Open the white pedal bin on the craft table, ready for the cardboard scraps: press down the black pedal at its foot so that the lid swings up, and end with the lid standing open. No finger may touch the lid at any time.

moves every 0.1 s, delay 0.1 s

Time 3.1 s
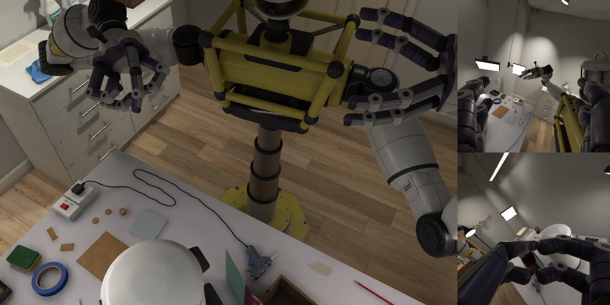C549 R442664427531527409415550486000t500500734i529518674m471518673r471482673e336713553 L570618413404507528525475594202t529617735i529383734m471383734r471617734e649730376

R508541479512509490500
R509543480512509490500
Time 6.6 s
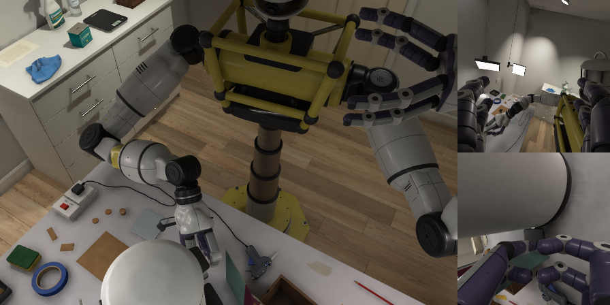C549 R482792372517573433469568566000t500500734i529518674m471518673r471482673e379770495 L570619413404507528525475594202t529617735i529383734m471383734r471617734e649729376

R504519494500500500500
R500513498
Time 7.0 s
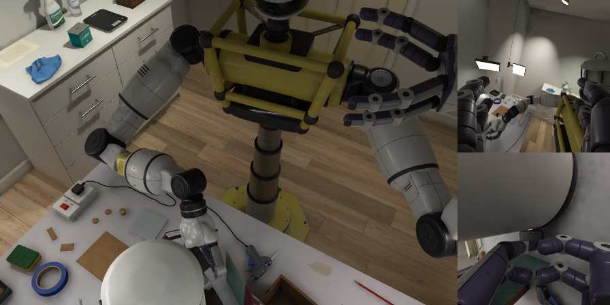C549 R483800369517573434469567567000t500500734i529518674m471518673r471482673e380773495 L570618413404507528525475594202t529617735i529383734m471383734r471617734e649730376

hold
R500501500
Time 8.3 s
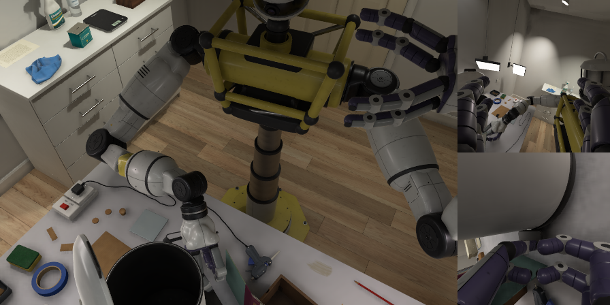C549 R483796370517572433469568566000t500502734i529518674m471518673r471482673e380772495 L570618413404507528525475594202t529617735i529383734m471383734r471617734e649730376

R489466519499500499500t500499500e482484507
R484474527497499499500t500496501
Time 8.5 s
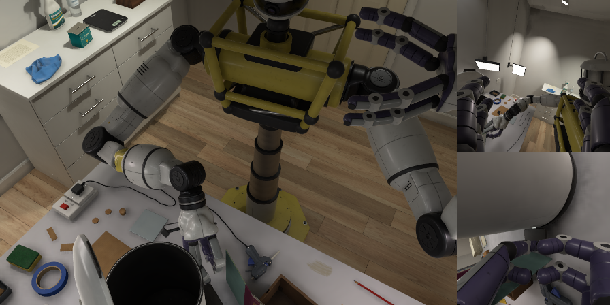C549 R481789374517572432470569566000t500504733i529518674m471518673r471482673e376768496 L570619413404507528525475594202t529617735i529383734m471383734r471617734e649730376

R482480532497499499500
R481486534497500499500
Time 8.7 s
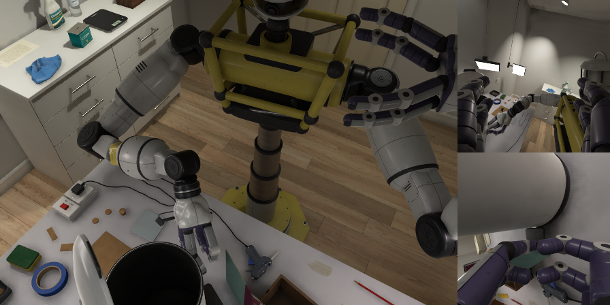C549 R477784381518570430470571564000t501501734i529518674m471518673r471482673e371767502 L570618413404507528525475594202t529617735i529383734m471383734r471617734e649730376

R481488534498500499500
R484490529498500500500
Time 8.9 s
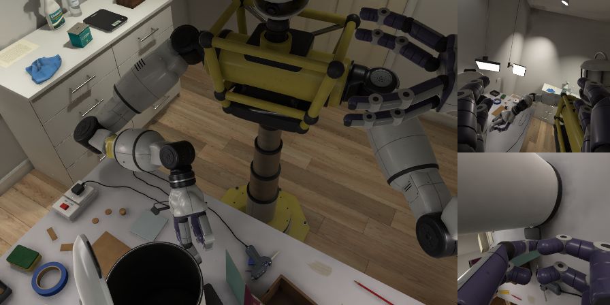C549 R473781388518568429471573562000t501500734i529518674m471518673r471482673e366767509 L570618413404507528525475594202t529617735i529383734m471383734r471617734e649730376

R488494521499500500500
R494498510
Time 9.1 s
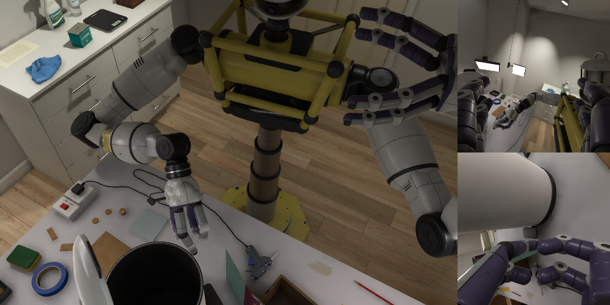C549 R470780393518566427471574561000t501500734i529518674m471518673r471482673e363766514 L570618413404507528525475594202t529617735i529383734m471383734r471617734e649730376

R498499503
hold
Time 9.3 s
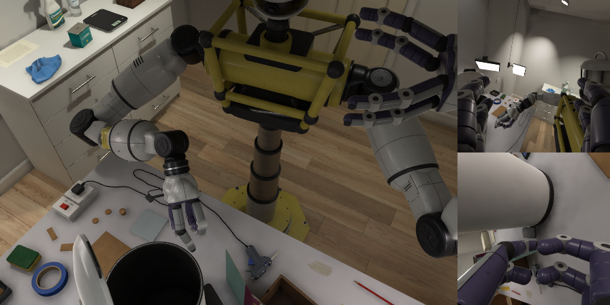C549 R470780394518567428471574561000t501500734i529518674m471518673r471482673e362766515 L570618413404507528525475594202t529617735i529383734m471383734r471617734e649730376

hold
hold
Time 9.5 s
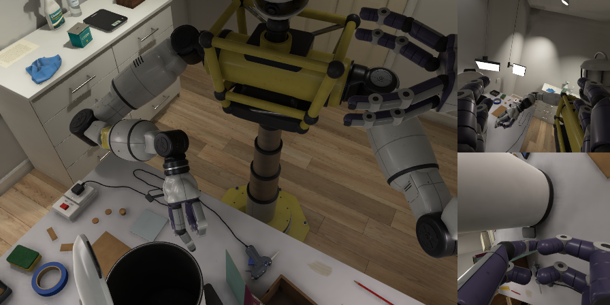C549 R470780394518567428471574561000t501500734i529518674m471518673r471482673e362766515 L570618413404507528525475594202t529617735i529383734m471383734r471617734e649730376

hold
hold
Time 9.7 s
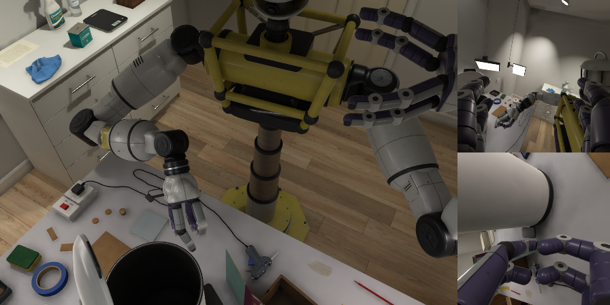C549 R470780394518567428471574561000t501500734i529518674m471518673r471482673e362766515 L570618413404507528525475594202t529617735i529383734m471383734r471617734e649730376

hold
hold
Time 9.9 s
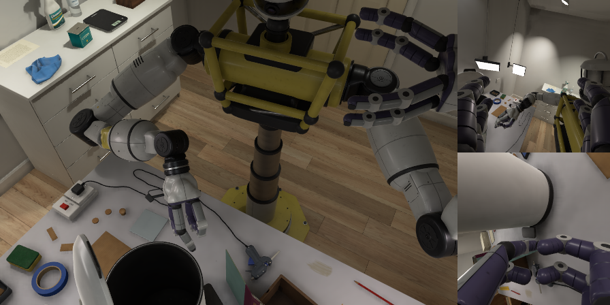C549 R470780394518567428471574561000t501500734i529518674m471518673r471482673e362766515 L570618413404507528525475594202t529617735i529383734m471383734r471617734e649730376

hold
hold
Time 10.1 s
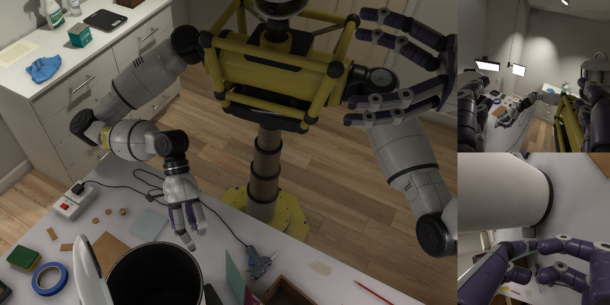C549 R470780394518567428471574561000t501500734i529518674m471518673r471482673e362766515 L570618413404507528525475594202t529617735i529383734m471383734r471617734e649730376

hold
hold
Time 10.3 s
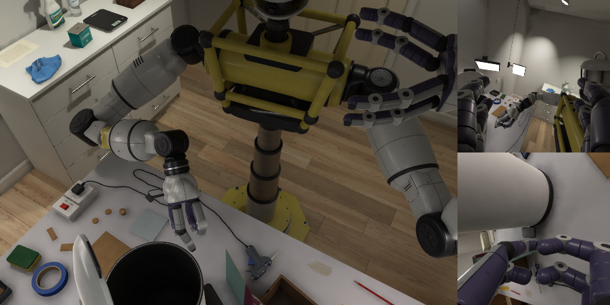C549 R470780394518567428471574561000t501500734i529518674m471518673r471482673e362766515 L570618413404507528525475594202t529617735i529383734m471383734r471617734e649730376

done
